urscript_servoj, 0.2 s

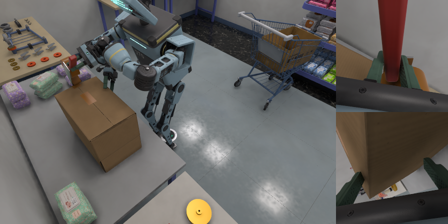R joints 83 26 -79 131 27 -71 147, 424 48 280, 59 59 -55, -38 -40 -83, 110. L joints 116 24 -80 114 30 -84 -72, 568 20 498, 94 -17 -29, -2 -88 47, 27. Torso joints 473. Base. Camera 781 1013 1098, -45 -51 -73, -75 66 -1
servoj([1.4511, 0.4615, -1.3705, 2.2799, 0.4672, -1.2374, 2.5577]) # right
rq_move(0) # right
servoj([2.0272, 0.4140, -1.4020, 1.9813, 0.5299, -1.4703, -1.2501]) # left
rq_move(192) # left
set_torso([0.473])
set_base([0.000, 0.000, 0.0000])

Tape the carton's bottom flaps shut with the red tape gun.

servoj([1.4549, 0.4611, -1.3698, 2.2727, 0.4889, -1.2501, 2.5593]) # right
servoj([1.9633, 0.5798, -1.3675, 2.0811, 0.5119, -1.3910, -1.1958]) # left
rq_move(254) # left
set_base([0.000, 0.000, 0.0001])
